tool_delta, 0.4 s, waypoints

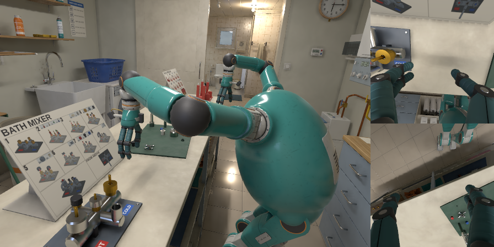R 245 300 1287, 1 100 1, -58 1 -82, 126, tips 0 -75 146, 12 74 147, -12 74 147. L -172 353 727, -1 100 -2, 21 2 98, 75, tips 0 47 146, 12 -45 147, -12 -45 147. Base. Camera 501, 1 33 95, 100 -5 0

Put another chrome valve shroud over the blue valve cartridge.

R500500500 L493645515499500523501t500500500i500499500m500500500 B500500500
